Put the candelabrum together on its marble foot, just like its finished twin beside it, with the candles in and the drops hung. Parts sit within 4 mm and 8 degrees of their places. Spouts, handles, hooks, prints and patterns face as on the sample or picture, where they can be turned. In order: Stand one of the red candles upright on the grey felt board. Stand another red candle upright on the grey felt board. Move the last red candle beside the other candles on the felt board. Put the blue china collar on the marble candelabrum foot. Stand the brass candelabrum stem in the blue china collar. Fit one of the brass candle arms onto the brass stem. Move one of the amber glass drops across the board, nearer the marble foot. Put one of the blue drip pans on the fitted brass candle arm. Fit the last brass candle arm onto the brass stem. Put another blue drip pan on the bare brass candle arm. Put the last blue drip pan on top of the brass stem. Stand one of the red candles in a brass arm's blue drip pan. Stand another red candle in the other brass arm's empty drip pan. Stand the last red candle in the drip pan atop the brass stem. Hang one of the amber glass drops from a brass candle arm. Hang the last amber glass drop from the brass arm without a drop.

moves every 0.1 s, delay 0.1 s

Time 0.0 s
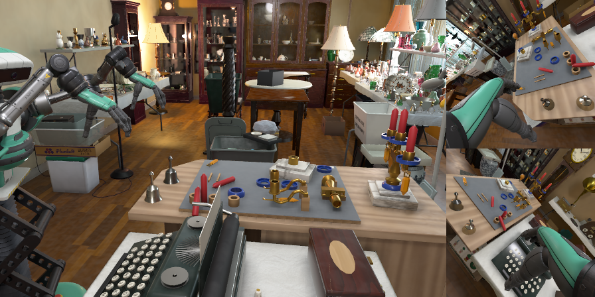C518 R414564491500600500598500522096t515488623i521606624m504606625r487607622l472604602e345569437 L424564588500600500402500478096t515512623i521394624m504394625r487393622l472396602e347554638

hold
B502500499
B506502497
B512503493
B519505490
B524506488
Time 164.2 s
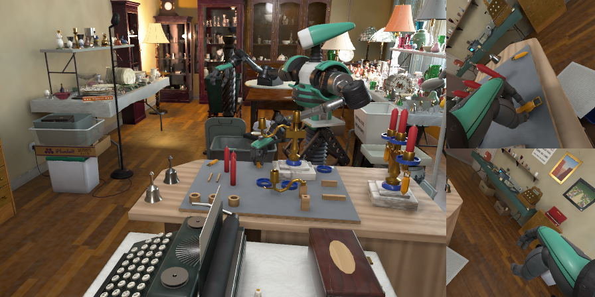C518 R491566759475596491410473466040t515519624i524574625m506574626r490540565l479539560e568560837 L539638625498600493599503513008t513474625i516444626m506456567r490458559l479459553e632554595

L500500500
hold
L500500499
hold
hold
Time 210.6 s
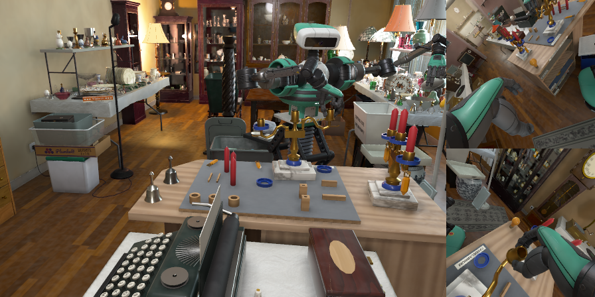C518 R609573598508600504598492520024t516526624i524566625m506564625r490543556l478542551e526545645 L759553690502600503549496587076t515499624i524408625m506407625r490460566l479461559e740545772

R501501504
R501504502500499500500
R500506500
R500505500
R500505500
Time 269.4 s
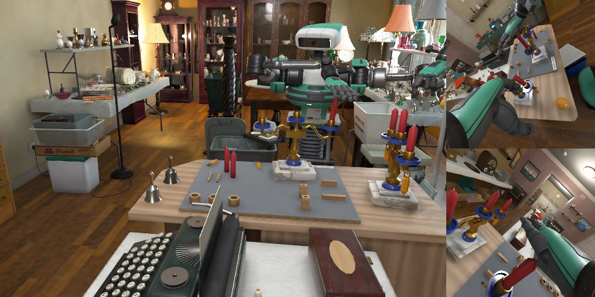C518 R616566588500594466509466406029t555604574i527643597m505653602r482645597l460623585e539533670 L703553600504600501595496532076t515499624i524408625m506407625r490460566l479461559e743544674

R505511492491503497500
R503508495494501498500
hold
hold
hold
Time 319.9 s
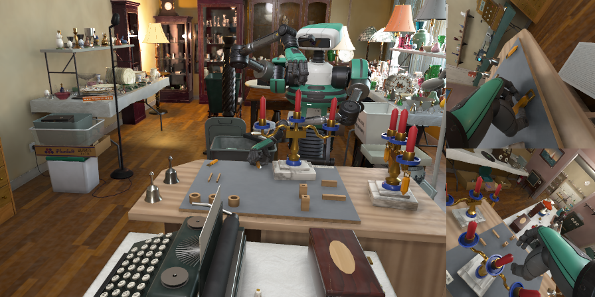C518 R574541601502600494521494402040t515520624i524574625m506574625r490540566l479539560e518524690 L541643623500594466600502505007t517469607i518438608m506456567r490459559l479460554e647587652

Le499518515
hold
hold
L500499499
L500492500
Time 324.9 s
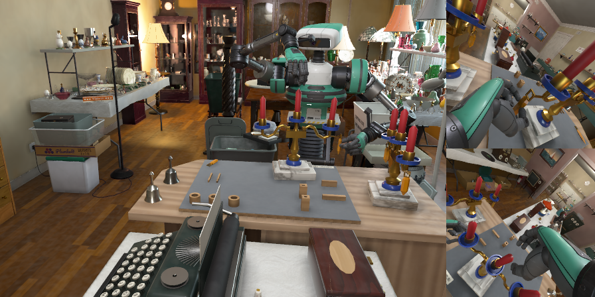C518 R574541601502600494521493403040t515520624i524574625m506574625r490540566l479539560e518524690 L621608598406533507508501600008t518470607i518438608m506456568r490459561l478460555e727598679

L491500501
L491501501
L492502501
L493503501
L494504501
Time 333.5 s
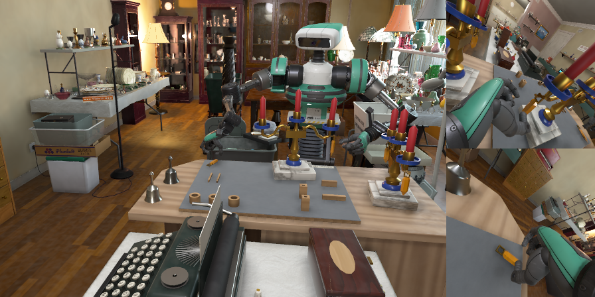C518 R485633633505599516410498544021t516522606i517571608m506544575r490540566l479539560e509570697 L623608598406534507508501600021t517478607i517428607m506456574r490460566l479461559e729596680

R500510500
hold
hold
R502503501501501500500
R503506502
R503508502500501500500
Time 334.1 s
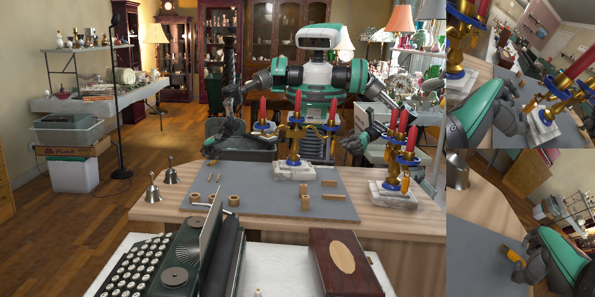C518 R485637633506598517411498546021t516522606i517571608m506544575r490540566l479539560e511573696 L623608598406534507508501600021t517478607i517428607m506456574r490460566l479461559e729596680

R502508501
R502509501
R501509501
R500509500
R500508500
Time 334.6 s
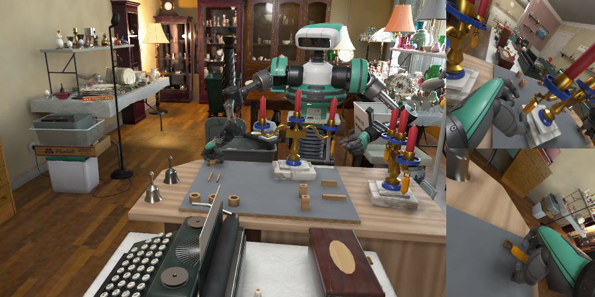C518 R486642634506598517412498547021t516522606i517571608m506544575r490540566l479539560e512575696 L623608598406534507508501600021t517478607i517428607m506456574r490460566l479461559e729596680

hold
hold
Rt501500501
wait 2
R500502500t501500501
R500500500e499496498
hold
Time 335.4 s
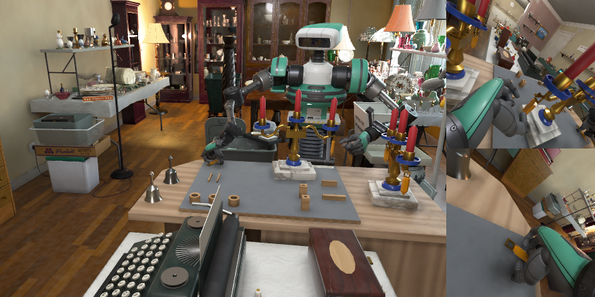C518 R486644634506598516411498546020t516522606i517571607m506544575r490540566l479539560e512575696 L623608598406534507508501600021t517478607i517428607m506456574r490460566l479461559e729596680

hold
hold
Rt501505500i501495500
hold
Ri501495500
Ri500495500
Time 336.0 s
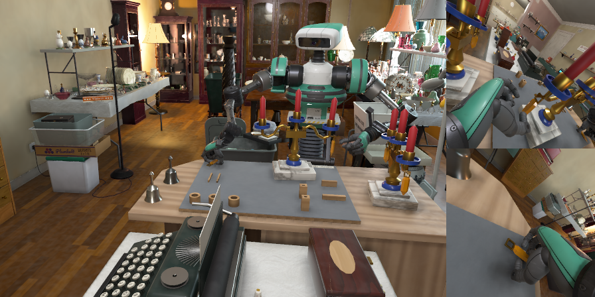C518 R486643634506598516411498546016t517525607i517568608m506544575r490540566l479539560e512574696 L623608598406534507508501600021t517478607i517428607m506456574r490460566l479461559e729596680

Ri500495500
Rt500502500i500495500
Rt500503500i500495500
R500500500t500504500i500495500
R500500500t500500499i500499500
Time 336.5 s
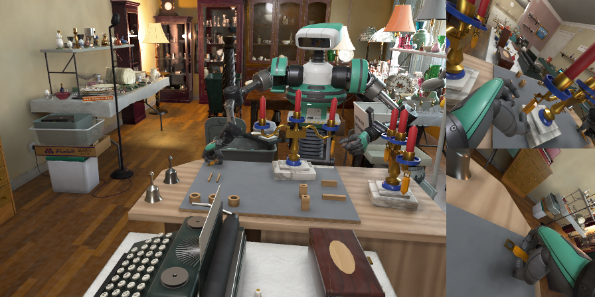C518 R486643634506598516412498547010t517528607i518563608m506543574r490540566l479539560e512574696 L623608598406534507508501600021t517478607i517428607m506456574r490460566l479461559e729596680

Rt500502499i500498499m500500498r500500498l500500499
Ri501497498m500500497r500500497l500500497
Rt501503499m500500497r500500497
Ri501496499m500500497r500500497l500500497
Rm500500497r500500497
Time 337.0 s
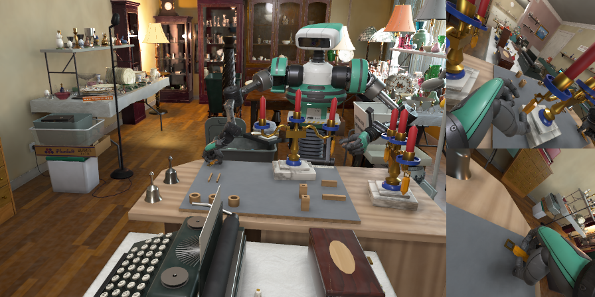C518 R486643634506598516411498546008t517530606i518562608m506544572r490540564l479539557e512574696 L623608598406534507508501600021t517478607i517428607m506456574r490460566l479461559e729596680

Rt500502499m500500497l500501498
R500495500m500500497r500501498
R500487500
R500481499499499499500
R503479498497497498500r500501499l500500499
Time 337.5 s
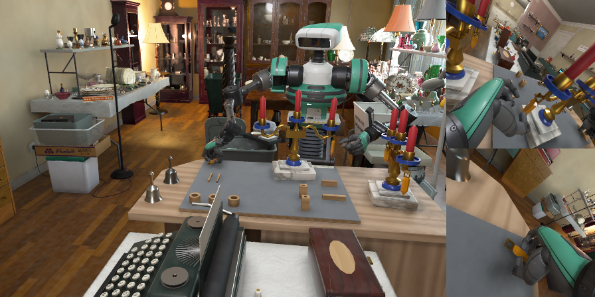C518 R486641634506598517411498546008t518530606i518562608m506544567r490541560l478540555e511573696 L623608598406534507508501600021t517478607i517428607m506456574r490460566l479461559e729596680

R506481496494495496500
R508485493490492494500
R510487491488489493500
R510487490487489492500
R510488490487489492500
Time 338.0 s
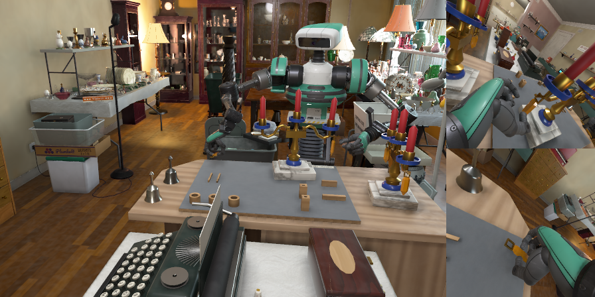C518 R490632630513599504407511534007t518530606i518562608m506544567r490541559l478540554e506569704 L623608598406534507508501600021t517478607i517428607m506456574r490460566l479461559e729596680

R511489490487488492500
R511488490487488492500
R510488490487489492500
R511488490486489492500
R511488489486489492500
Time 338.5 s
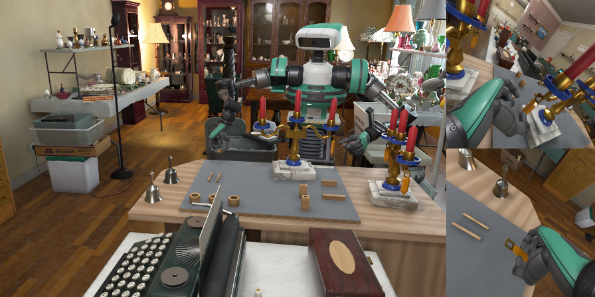C518 R496625624528595484405530508007t518530606i518562608m506544567r490541559l478540554e501566714 L623608598406534507508501600021t517478607i517428607m506456574r490460566l479461559e729596680

R510489490487488492500
R509489490487488492500
R510489490487489492500
R510489489486489492500
R510490490486489492500
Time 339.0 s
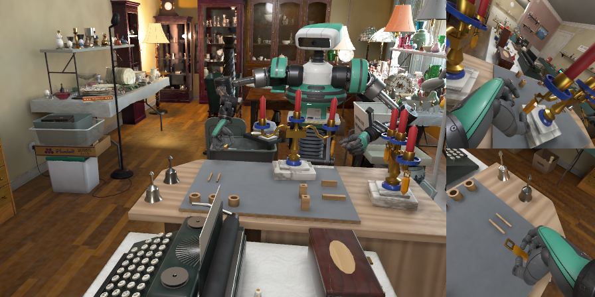C518 R503619617546583470412542479007t518530606i518562608m506544567r490541559l478540554e499564722 L623608598406534507508501600021t517478607i517428607m506456574r490460566l479461559e729596680

R510491490487489492500
R510491491487488492500
R510491491487488492500
R509492491487489492500
R509493492486489492500
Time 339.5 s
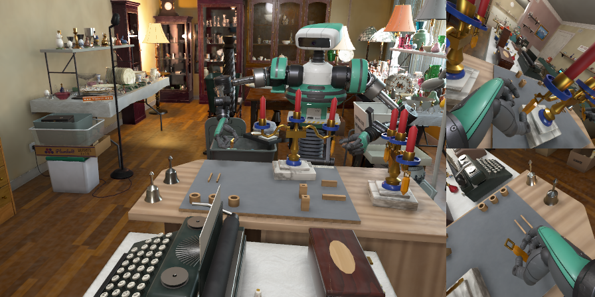C518 R509613611565566463426545450007t518530606i518562608m506544567r490541559l478540554e499564727 L623608598406534507508501600021t517478607i517428607m506456574r490460566l479461559e729596680

R509494493486488492500
R509494493487488492500t500501499i501495497e501504496
R509494493487489492500e502508495
R509495494486489492500
R509497495486488492500
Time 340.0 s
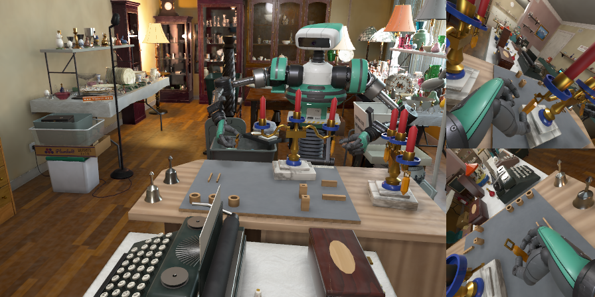C518 R514608607581546465446538425008t518530607i519562608m506544567r490541559l478540554e499567726 L623608598406534507508501600021t517478607i517428607m506456574r490460566l479461559e729596680

R509497496486488492500
R509498497487489492500
R509499497487489492500
R509499497486488492500
R510499497486488492500e517527479
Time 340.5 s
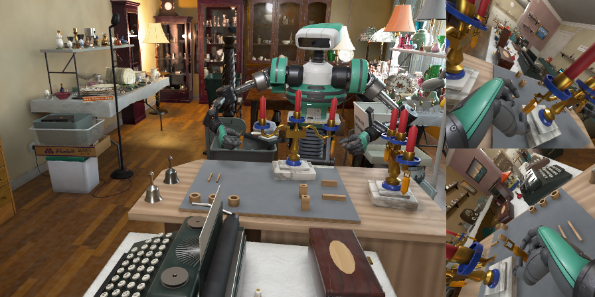C518 R520606605593526475469523408008t518530607i519562608m506544567r490541559l478540554e503578720 L623608598406534507508501600021t517478607i517428607m506456574r490460566l479461559e729596680

R511500497488489493500e519525479
R512501497490491494500e519520479
R513501498492493495500e516514483
R514501499494495497500e510509490
R511501499497497498500
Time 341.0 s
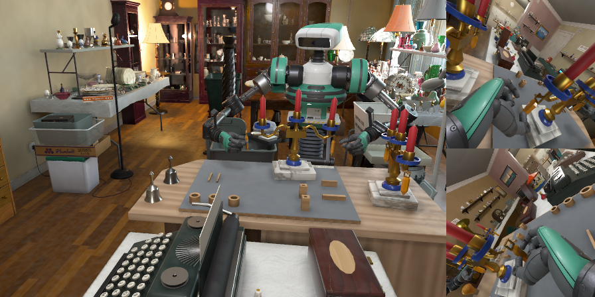C518 R526606604599510489489505401008t518530607i519562608m506544567r490541559l478540554e513590710 L623608598406534507508501600021t517478607i517428607m506456574r490460566l479461559e729596680

R505501499499499499500
R501500500
hold
hold
R502500500499501506500
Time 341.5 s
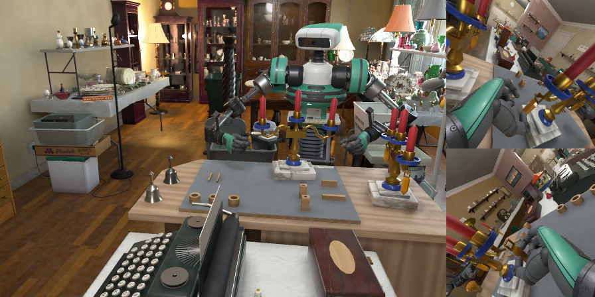C518 R529607604599508491491502400008t518530607i519562608m506544567r490541559l478540554e514591708 L623608598406534507508501600021t517478607i517428607m506456574r490460566l479461559e729596680

R505501500499501511500
R507501501499501509500
R508501500
R508501499500500501500
R508501499
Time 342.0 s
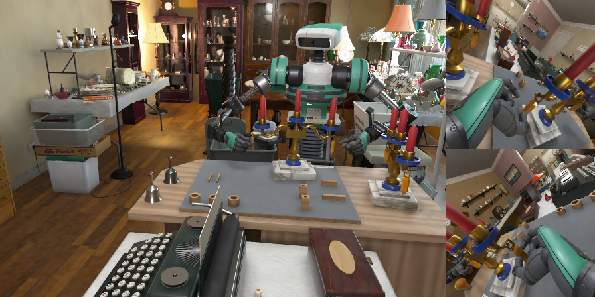C518 R531608604598519490490499401008t518530607i519562608m506544567r490541559l478540554e512590712 L623608598406534507508501600021t517478607i517428607m506456574r490460566l479461559e729596680

R508501500
R508501500
R507502500
R506504500
hold
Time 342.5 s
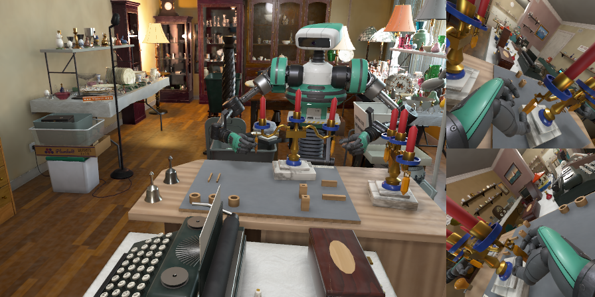C518 R536609603598519490490500401008t518530607i519562608m506544567r490541559l478540554e513591712 L623608598406534507508501600021t517478607i517428607m506456574r490460566l479461559e729596680

R501501499
hold
hold
Ri500497499
Rt500501500i500499500
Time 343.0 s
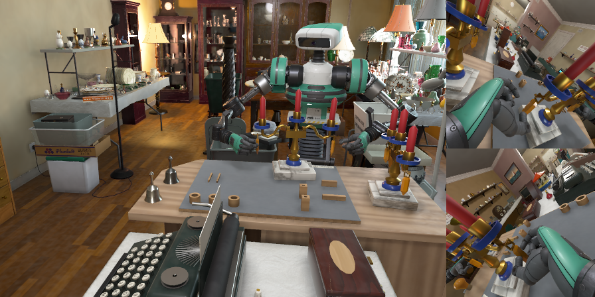C518 R537609603598519490490500401008t518530607i519562608m506544567r490541559l478540554e513592712 L623608598406534507508501600021t517478607i517428607m506456574r490460566l479461559e729596680

Rt500499500i500501500
Rt500498500
Rt500497500i500502499
Rt500497501i500502500
Rt499495500i499506500m500500501r500500501l500500501
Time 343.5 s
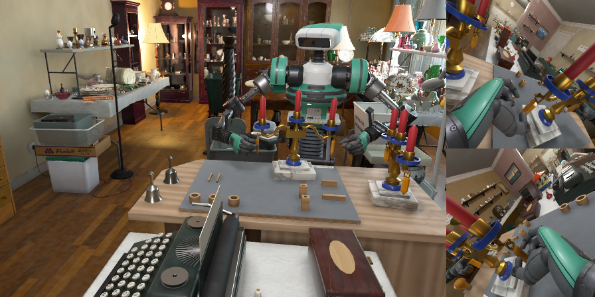C518 R536610603598520490490500401011t518528607i518563608m506544567r490541559l478540554e513592712 L623608598406534507508501600021t517478607i517428607m506456574r490460566l479461559e729596680

Rt499495499i499507500m500500504r500499503l501499502
Rm500500505r500499505l501498503
Ri499503500m500500505r500499505l501499503
Rr500500502l500500502
Rm500500502r500500502l500500502
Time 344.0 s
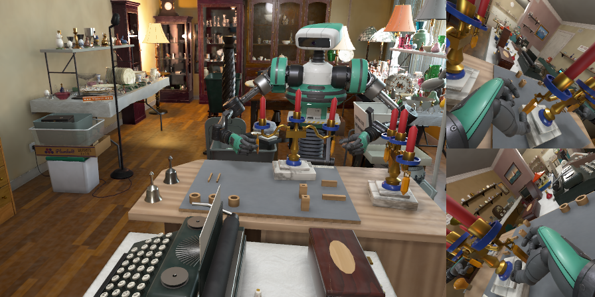C518 R536610603598519490490500401020t517522606i517571608m506543572r490540564l479539557e513592712 L623608598406534507508501600021t517478607i517428607m506456574r490460566l479461559e729596680

hold
hold
Rl500501501
Rt499499500i500501500 Lt500501500i500499500
R494499501t498494501i499507500 L501500510t499506500i499493500
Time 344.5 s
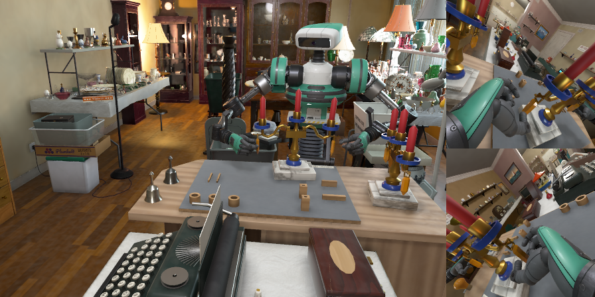C518 R536610603598519490490500401021t517522606i517571608m506543574r490540566l479539559e513592712 L623608598406534507508501600021t517478607i517428607m506456574r490460566l479461559e729596680

R486497502t498488508i498512508 L503500523t498512508i498488508
R481495502t499490508i499508508 L506499537
R480495502i499506506 L507499548i499495506
R475497502t499498503i500502502 L507499552t499502502i500499502
R467498502t499499501 L506499553t500501501
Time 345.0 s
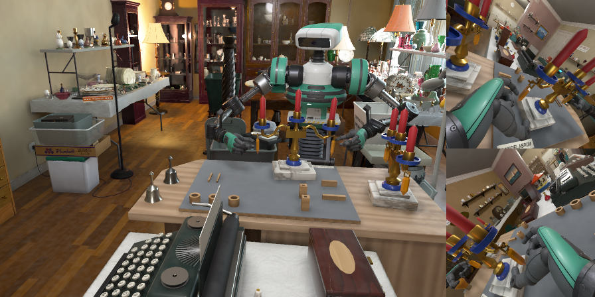C518 R529608604598519490490500401038t515510614i515583616m506543574r490540566l479539560e513590711 L626608612406534507508501600039t515490614i515416616m506456574r490460566l479461559e735594690

R465499501t500499501 L505500548
R467500501 L505500541
R473500501 L504500532
R481500500 L503500524
R489499500 L502500514
